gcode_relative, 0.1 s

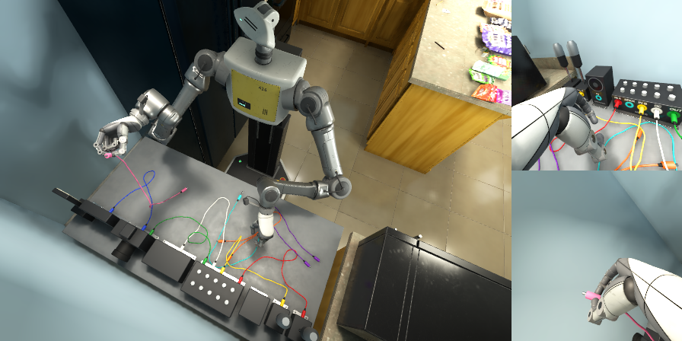R 659 -240 555, 86 48 -17, 50 -87 3, 0, tips 18 43 121, 19 65 123, 7 49 68, -11 46 61. L 600 239 164, 26 -27 -93, -71 -71 0, 10, tips 17 -32 122, 18 -70 123, 7 -47 80, -11 -43 71. Base. Camera 839 316 1229, -44 -17 -88, -43 90 4

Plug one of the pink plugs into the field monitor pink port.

T1 G91 G1 X3.3 Y-15.4 Z-28.0 A0.0 B4.4 C-0.9 S0.0
T2 G91 G1 X0.0 Y0.0 Z0.0 A0.0 B0.0 C0.0 S9.6
